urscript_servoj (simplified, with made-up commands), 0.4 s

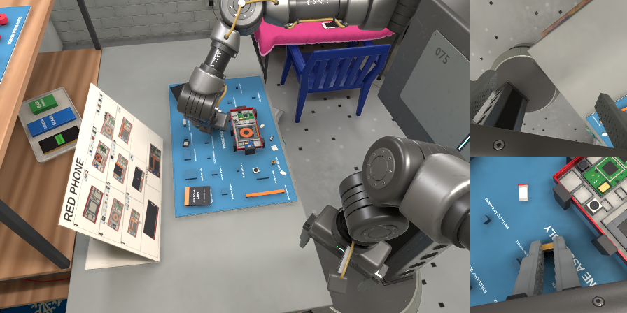R joints 91 17 -136 75 -77 12 87, 511 -373 27, -27 -44 -86, -85 52 0, 13. L joints 124 27 -117 133 -62 15 -132, 402 190 245, 0 0 -100, 59 -81 0, 110. Torso joints 754. Base. Camera 623 349 836, -14 -58 -80, -97 23 0
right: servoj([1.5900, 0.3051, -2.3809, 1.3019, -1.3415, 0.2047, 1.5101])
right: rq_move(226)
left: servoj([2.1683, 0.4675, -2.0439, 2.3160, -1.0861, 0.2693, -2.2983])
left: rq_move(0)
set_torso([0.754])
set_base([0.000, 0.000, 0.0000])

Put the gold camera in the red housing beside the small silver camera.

right: servoj([1.6487, 0.7001, -2.2194, 1.6292, -1.0662, 0.0181, 1.4628])
right: rq_move(237)
left: servoj([2.1677, 0.4653, -2.0438, 2.3170, -1.0859, 0.2676, -2.2955])
set_base([0.000, 0.000, 0.0004])
